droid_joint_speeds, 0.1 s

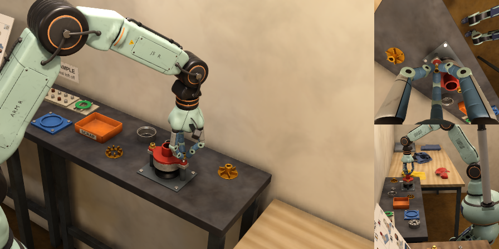R joints 13 19 94 2 58 -138, 477 -114 100, -1 -1 -100, -55 83 0, 8, tips 0 -12 146, 11 6 146, -10 6 146. Torso joints 232. Base. Camera -273 -872 855, 60 60 -53, 73 -68 5

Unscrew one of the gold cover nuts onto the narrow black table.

[0.13, -0.17, 0.07, 0.03, 0.12, 1.43, 1.00, 0.000, 0.000, 0.000, 0.000, 0.000, 0.000, 0.000, 0.000, 0.000, 0.000, 0.000, 0.000, 0.00]
